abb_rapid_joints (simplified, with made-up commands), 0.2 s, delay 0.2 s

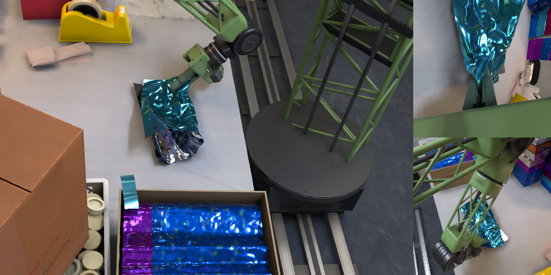R joints 21 89 136 2 -95 93, 599 -213 768, 69 -31 -65, 59 -27 76, 4. Torso joints 937. Base. Camera 1455 486 1821, -56 -37 -74, -65 75 13
MoveAbsJ [20.5,89.1,136.2,2.5,-94.6,92.6], v10, fine, tool0;
g_MoveTo 4.0;
Set_torso [937.4];
Set_base [0.0,0.0,0.0];

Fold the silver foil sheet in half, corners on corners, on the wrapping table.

MoveAbsJ [20.2,83.3,140.9,2.6,-85.1,93.2], v200, fine, tool0;
g_MoveTo 47.8;
Set_base [0.0,0.1,0.0];
